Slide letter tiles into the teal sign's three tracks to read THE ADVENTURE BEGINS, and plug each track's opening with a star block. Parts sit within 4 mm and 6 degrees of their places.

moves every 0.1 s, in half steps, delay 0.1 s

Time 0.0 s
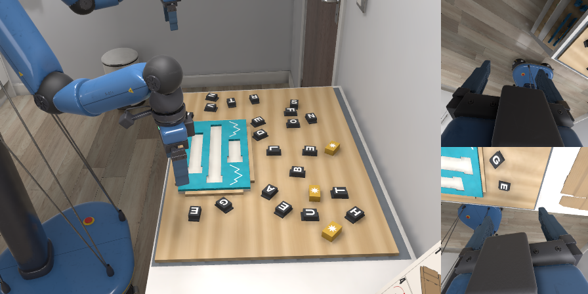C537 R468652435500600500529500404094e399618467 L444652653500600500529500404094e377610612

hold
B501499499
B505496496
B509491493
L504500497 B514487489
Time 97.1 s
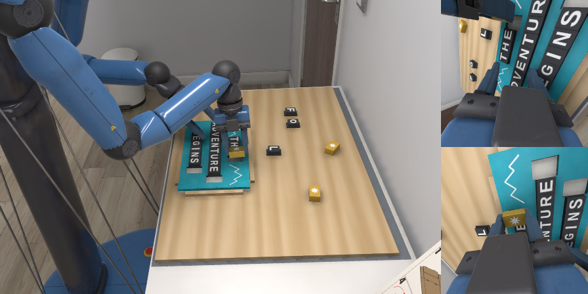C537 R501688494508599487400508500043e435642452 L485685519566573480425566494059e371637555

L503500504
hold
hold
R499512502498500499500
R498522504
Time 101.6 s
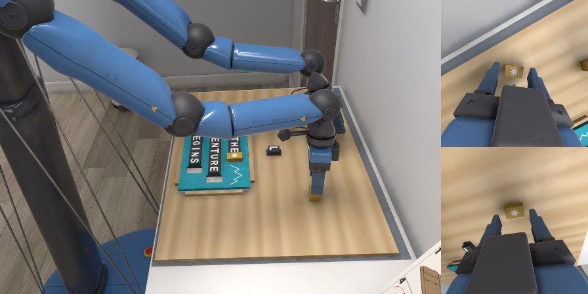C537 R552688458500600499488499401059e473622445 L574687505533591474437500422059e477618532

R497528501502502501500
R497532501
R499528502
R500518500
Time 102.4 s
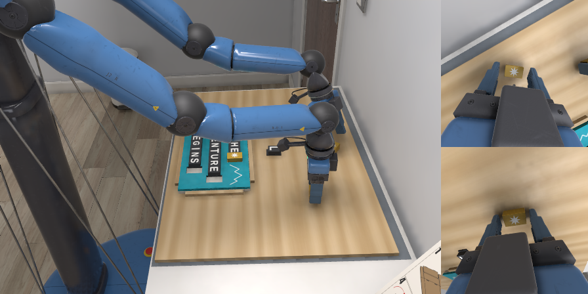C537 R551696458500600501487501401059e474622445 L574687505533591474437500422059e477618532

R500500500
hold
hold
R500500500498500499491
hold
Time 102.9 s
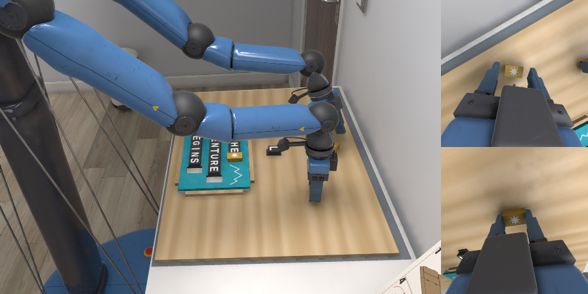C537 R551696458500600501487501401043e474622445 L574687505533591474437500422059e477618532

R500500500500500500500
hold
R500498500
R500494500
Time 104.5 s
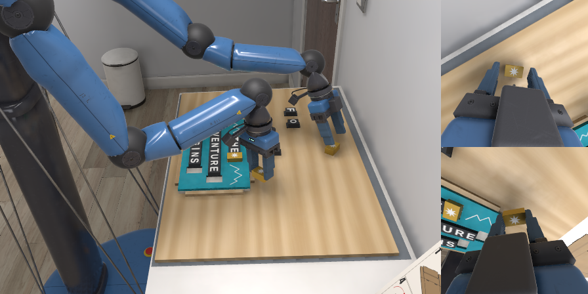C537 R514685468505600494573492432043e438643444 L574687505533591474437500422059e477618532

R394504526490422506500
R401508526490428506500
R426514519493446505500
R456518510495466504500
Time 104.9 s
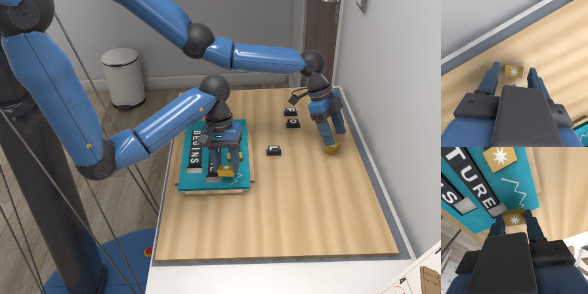C537 R492686473507599489598491483043e421647440 L574687505533591474437500422059e477618532

R479514505499484502500 L500500500
hold
R500500500500500500500
hold
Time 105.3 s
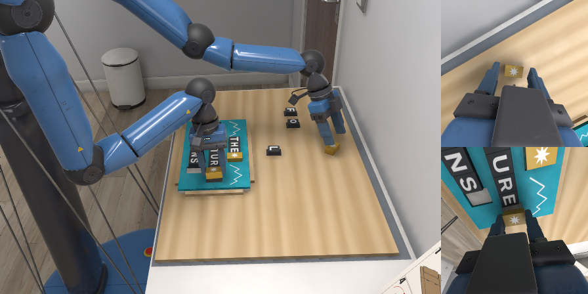C537 R486688474508599488600492499043e416647437 L574687505533591474437500422059e477618532

R500502500 L498502499
R500512500 L498512499500498500500
R499522502 L496524500500496500500
R495518502 L497530501499496497500
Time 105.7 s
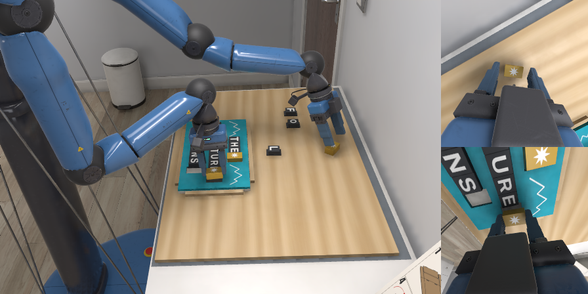C537 R486690474508599488600492499043e416647437 L574689505533591474438500422059e477618532

R489506503499500502500 L498530499
R493500508500500509500 L498518499500500500500
R500502512503500515500 L500508500500500500477
R502504508511500513500
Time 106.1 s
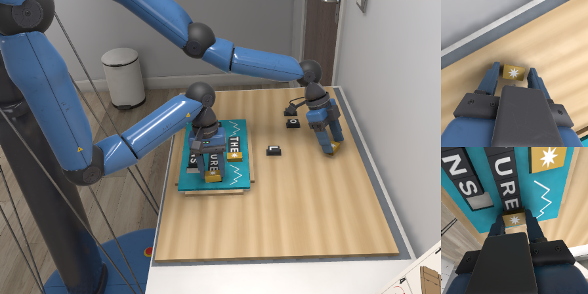C537 R485692475506599488600494499043e417647438 L574694505534590474439500421059e478618532

R505506503518500505500
R504508500516500500500
R501510498510500499511
R501506498505500498500
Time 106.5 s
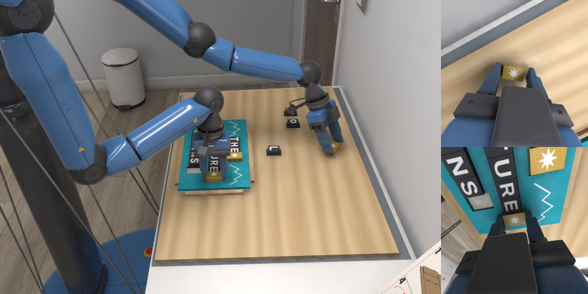C537 R485693475499600497600501499043e418647438 L574695505534590474439500421047e478617532

R501502498503500499500
L500498500
L500496500500500500492
R500496500 L500484500
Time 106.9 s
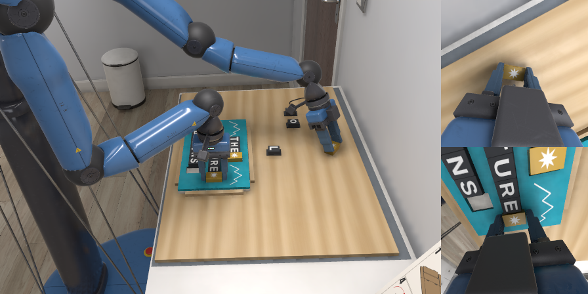C537 R485694475500600500600500500054e417647437 L573695505534590474439500421043e478618532

R500490500 L496470500
R500478500 L481458497502504501500
R498470499501500498500 L461454492502510501500
R499472493502500496500 L425466484500520500500
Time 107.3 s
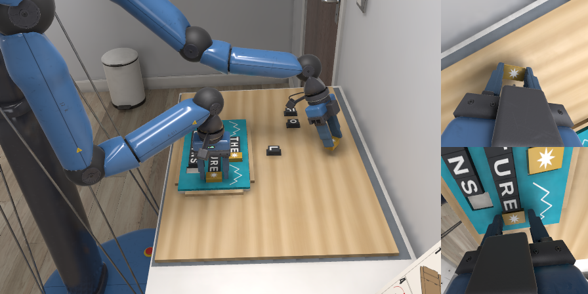C537 R486692475500600500600500500054e417647437 L572689505534591474438501421043e474622532

R498478483503500495500 L392482477499530502500
R498480467503500490500 L377494475499534502500
R498476453504500484500 L375500474498534499500
R499474447503500481500 L374502472496534498500
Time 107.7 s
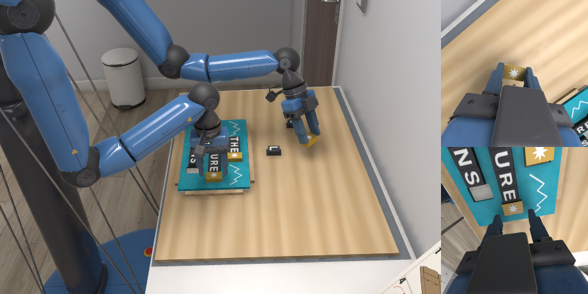C537 R485687471504600502600496499054e414647435 L551684501528591469424501435043e456635534

R499472447503500481500 L376502473496534498500
R499470447503500481500 L377502475496534498500
R499472452502500483500 L375500474496532498500
R499480465502500488500 L375500474496532498500
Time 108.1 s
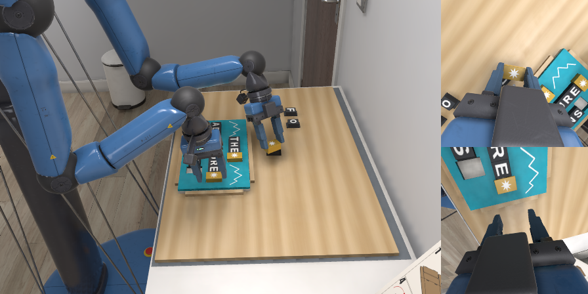C537 R485680460518598505598482499054e403647431 L524684495521589461411502455043e435644536

R500488479502500492500 L376502473495534497500
R500494491 L377502475494534494500
L377500475494532494500
R500500500 L379504475493532496500
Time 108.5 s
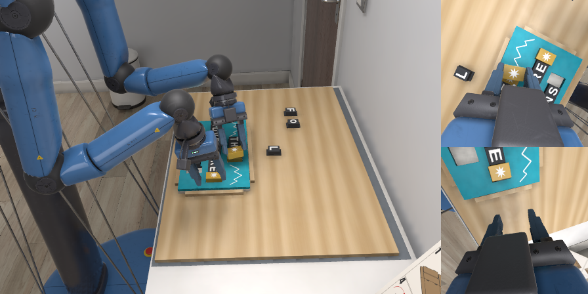C537 R485677454525597507597475499054e398646430 L497684490514588454403504478043e414647541

L388508475491530495500
L417514481493522496500
L448518490496514498500
L477514496498506499500
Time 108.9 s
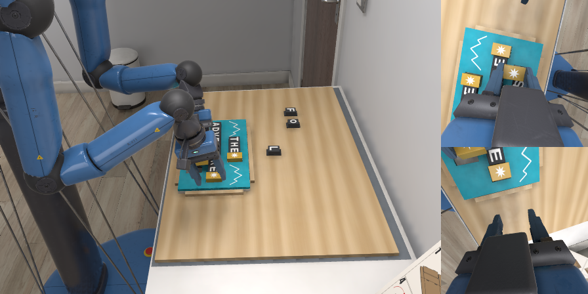C537 R485677454525597507597475499054e398646430 L474685485507585448400507498043e397646548

hold
hold
hold
L501512498
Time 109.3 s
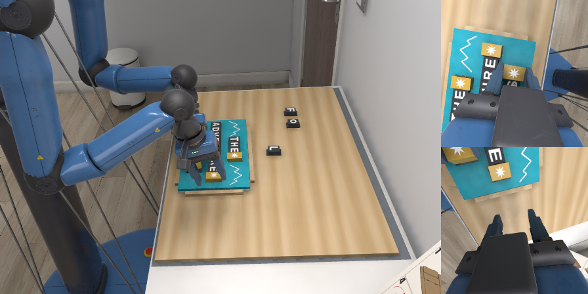C537 R485677454525597507597475499054e398646430 L471687484506585447400508501043e395646549

L500522496498500499500
L495516497
L490504501500500500500
L493500508501500507500
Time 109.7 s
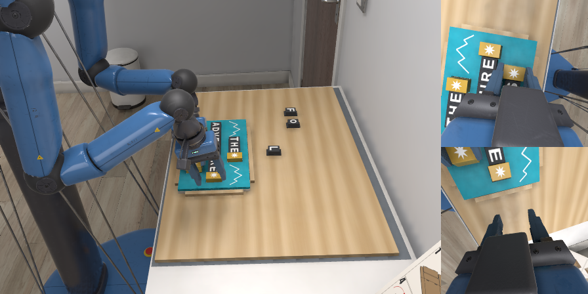C537 R485677454525597507597475499054e398646430 L471690484507584446400508501043e395645550

L500502512503500515500
L502506508511500513500
L504508502518500505500
L503512499515500501500
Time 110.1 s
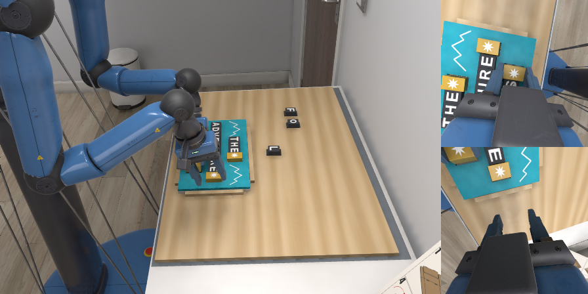C537 R485677454525597507597475499054e398646430 L471691485501586449400501500043e398646548

L502512496509500500511
L499506497507500499500
hold
hold
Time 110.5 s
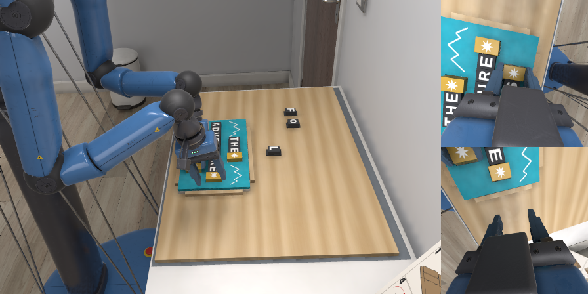C537 R485677454525597507597475499054e398646430 L471693485500590457400501500050e400646548

L501498498
L501496498
L500490500
L500480500
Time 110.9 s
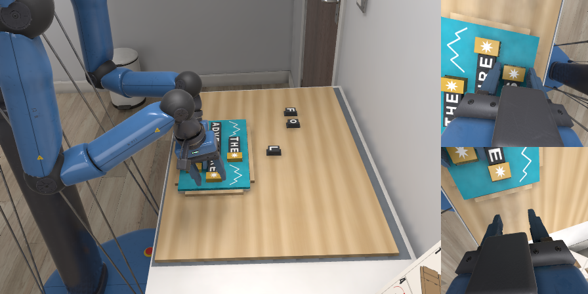C537 R485677454525597507597475499054e398646430 L471693484500590457400501501054e401647548

L500470504503500499500
L500470516507498495500
L500472537515498490500
L500464571529496480500
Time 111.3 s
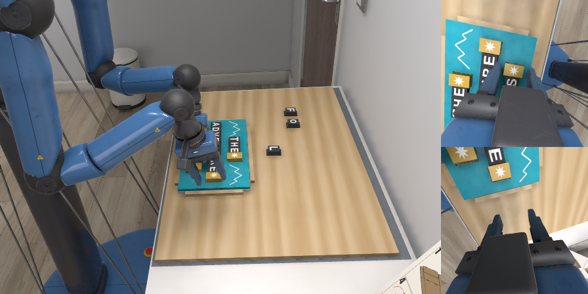C537 R485677454525597507597475499054e398646430 L471687486502591459400502500054e401646548

L501452594539494471500
L500458580534494475500
L500474550522496485500
L501488523
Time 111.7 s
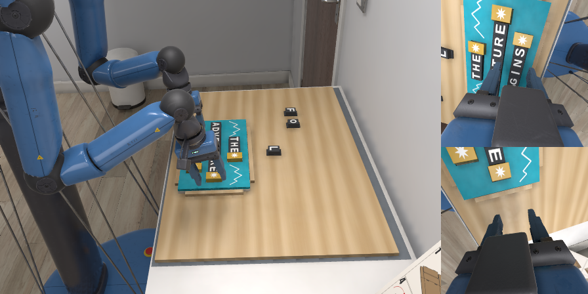C537 R485677454525597507597475499054e398646430 L471678502519596482402519499054e394645552

L501496507504500497500
hold
L500500500
hold
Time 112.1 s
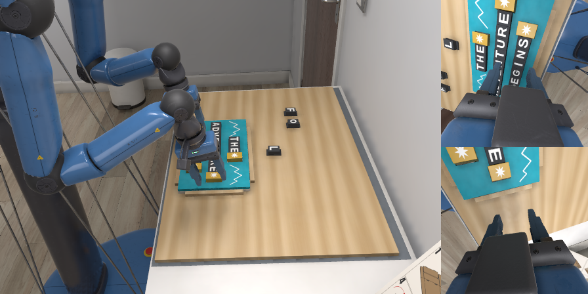C537 R485677454525597507597475499054e398646430 L471677505523596486403523499054e393645553

hold
hold
hold
hold
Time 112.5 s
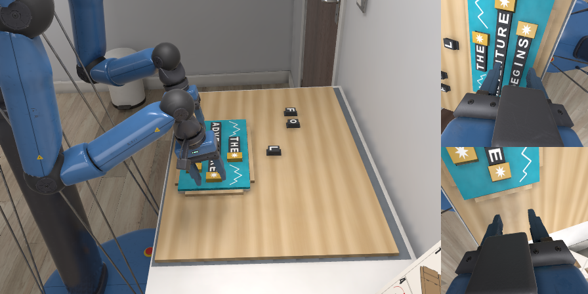C537 R485677454525597507597475499054e398646430 L471677505523596486403523499054e393645553

hold
hold
hold
hold
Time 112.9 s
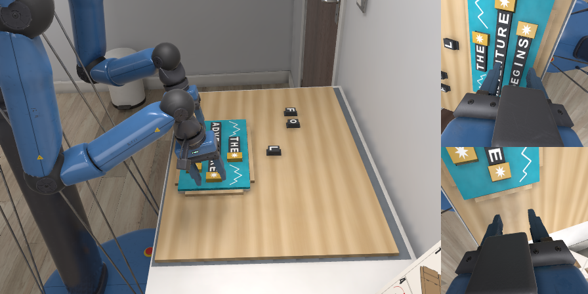C537 R485677454525597507597475499054e398646430 L471677505523596486403523499054e393645553

done
